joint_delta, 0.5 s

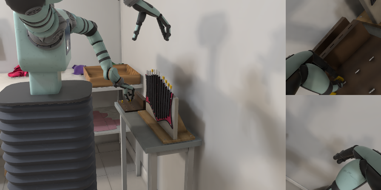R joints 132 113 -107 133 -114 85 -159, 359 -334 483, 0 0 -100, 100 0 0, 81, tips 13 -10 103, 18 89 104, 3 90 105. L joints 45 78 -104 98 -10 -39 143, 371 452 27, 9 2 -100, -98 -19 -9, 0, tips 13 -32 104, 14 -46 105, 5 -37 58. Torso joints 362. Base. Camera 201 -1249 581, 14 95 -29, 99 -15 0

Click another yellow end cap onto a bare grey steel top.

R499500501500500500500500t500500500 L662663439677657516341501t500496499i501505498m500500498 B500500500
